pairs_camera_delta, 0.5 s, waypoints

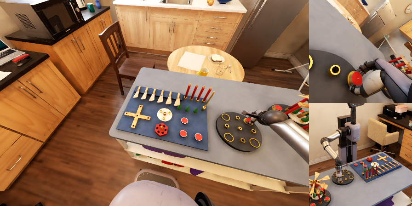R 546 100 633, 2 58 82, 69 -60 40, 32, tips 13 16 104, 20 61 105, 5 61 105, -8 36 47. Base. Camera 604, 0 -59 -81

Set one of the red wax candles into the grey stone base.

position x=+0 y=-1 z=-1 grip=+8 thumb thumb_x=+0 thumb_y=-3 thumb_z=+0 index index_x=+0 index_y=+4 index_z=+0 middle middle_x=+0 middle_y=+5 middle_z=+0 ring ring_x=+0 ring_y=+0 ring_z=+0 | base forward=+0 left=+0 turn_left=+0.0
